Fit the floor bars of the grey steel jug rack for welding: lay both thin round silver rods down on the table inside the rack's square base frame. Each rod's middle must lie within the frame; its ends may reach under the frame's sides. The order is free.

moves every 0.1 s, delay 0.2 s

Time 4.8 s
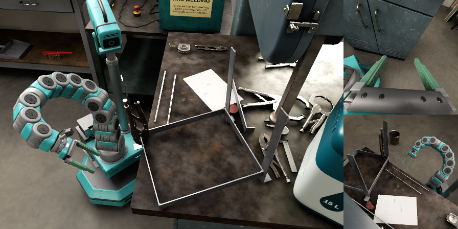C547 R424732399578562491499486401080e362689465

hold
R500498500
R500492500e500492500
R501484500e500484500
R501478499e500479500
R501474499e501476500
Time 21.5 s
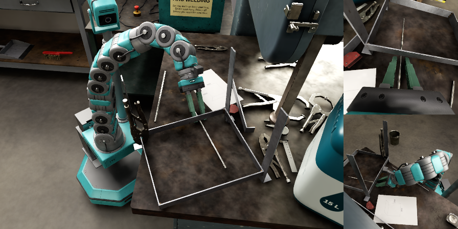C547 R526670402525567430406500467022e452640467

R490493525500501500500
R488496529
R489501525
R491504519
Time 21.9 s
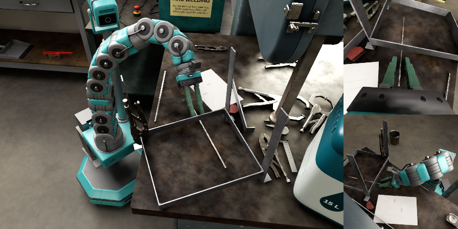C547 R523668409524567430406500467022e450639472

R495506512501501500500
R497506507
R498503503
hold
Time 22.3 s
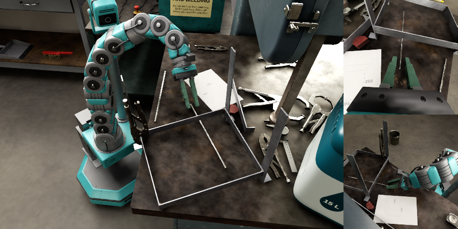C547 R520670418524567430405500468022e446638477

hold
R499501501500500500478
hold
hold
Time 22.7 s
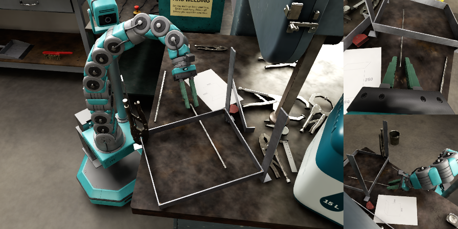C547 R520670419524567430405500468022e445638478

hold
hold
R500501499
hold
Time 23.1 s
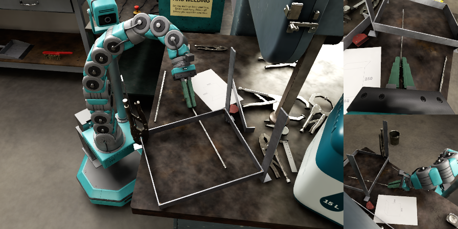C547 R520670419524566429405500468006e445638478

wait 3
R501499495
R504497488
R506497480
R508498475500499500500
R508500474
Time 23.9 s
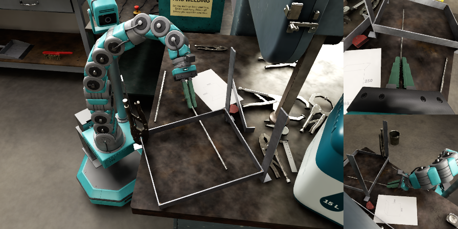C547 R520670417524567430405500468006e446638477

R507500476
R505500481499499499500
R504500486
R502499492
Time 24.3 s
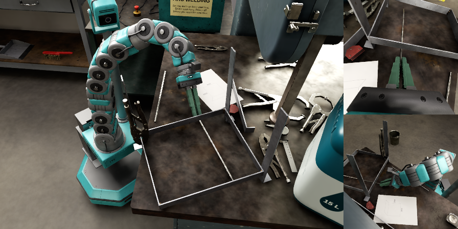C547 R524670406524568430405500467006e451639470

hold
hold
hold
R499499500500500500520
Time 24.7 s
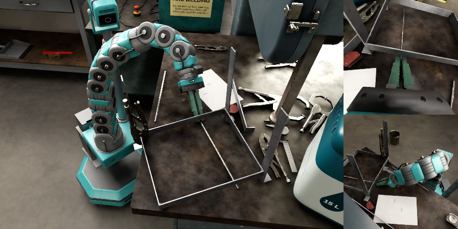C547 R525670402525567430406500466006e452640467

hold
hold
hold
hold
hold
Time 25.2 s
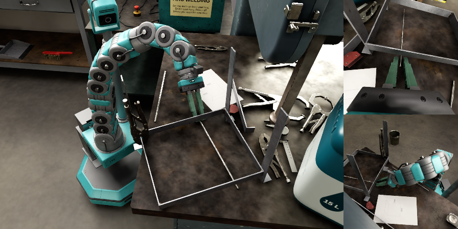C547 R526670402525567430406500466019e452640468

hold
hold
R498495502
R496488506
R488485511500502500500
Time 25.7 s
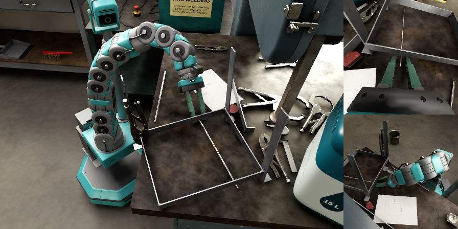C547 R525670402525567430406500466026e452640468

R476486515500506500500
R465489517499508501500e483495515
R458492517499510501500
R454494516499511500500
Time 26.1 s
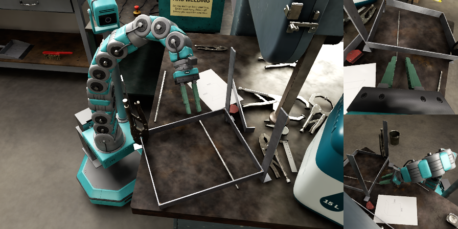C547 R518665408521567429404500472026e450638472

R453497516500511500500
R457498514500510500500
R463498512499509500500
R471500509500508500500
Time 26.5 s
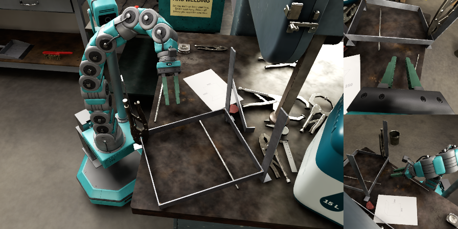C547 R500663415511565425401500486026e438636479

R479500507500506500500e492500504
R488499503
R495499501
hold
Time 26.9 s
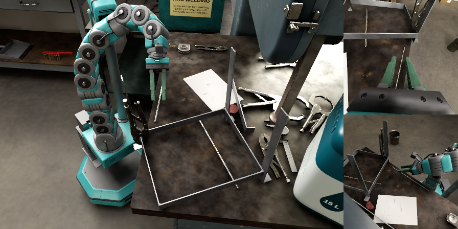C547 R489662419504565424400501495026e431636483

R499500499
hold
hold
hold
hold
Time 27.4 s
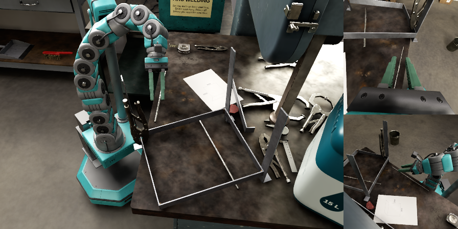C547 R488662419503565424400500496026e430636483

hold
R500500499
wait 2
R499500499
hold
R499501500501500500496
R500508504502500500500
R501514508503499500500
R500515509503499500500
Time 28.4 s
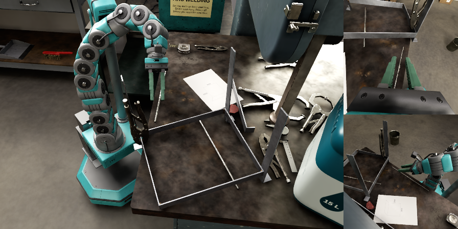C547 R488663419503565424400500496026e430636483

R500514507
R500510504
R501507503
hold
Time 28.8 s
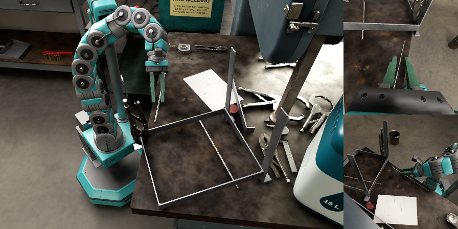C547 R488669423504567426400500495022e429637484

R500501500
hold
hold
R500501500501500500478
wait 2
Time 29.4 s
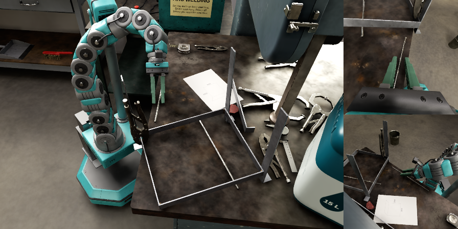C547 R489670424504567426400500495022e428637484

hold
R501501499
R500501498500500500500
R500501498
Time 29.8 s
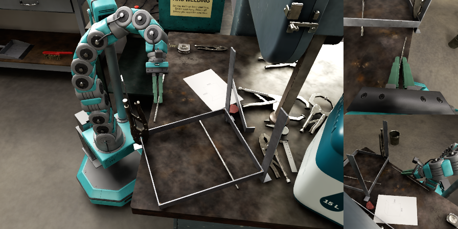C547 R489670424504568426400500495007e429637484

hold
hold
hold
R505500500500498500500
R513498501500495500500
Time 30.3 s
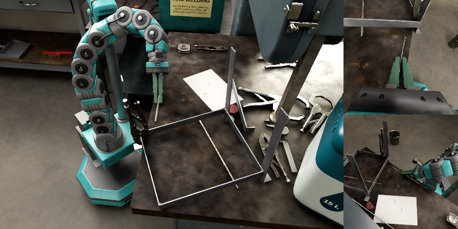C547 R489670424503567426400500496006e429637484

R523497500501492500500
R531497497500489500500
R534498489500487500500
R533499479500487499500
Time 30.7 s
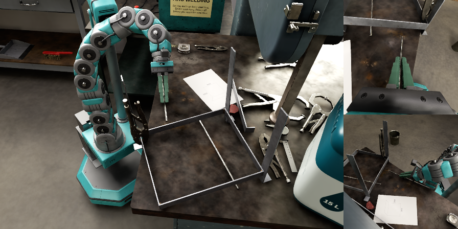C547 R496670424509568427401500487005e431637483

R530500470500489499500
R525500465499492499500
R520501465499494499500
R514502469
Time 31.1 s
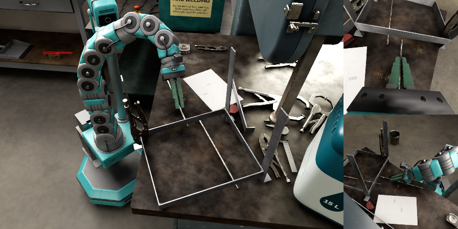C547 R510669414521568430404500471005e437637475

R509502475499498500500
R506500482
R503499489
hold
